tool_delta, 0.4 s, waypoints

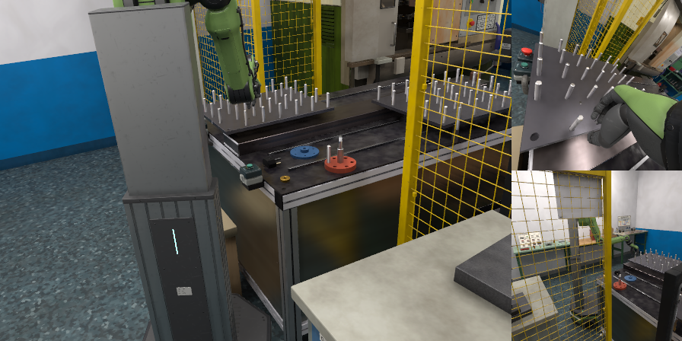R -65 555 1834, -6 100 2, 27 0 96, 24, tips 15 27 125, 24 66 125, 6 67 126, -10 40 66. Base. Camera 747, -3 43 90, 100 7 0

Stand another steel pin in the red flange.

R527513540501493481501t500499500i500500500m500500500r500500500 B500500500
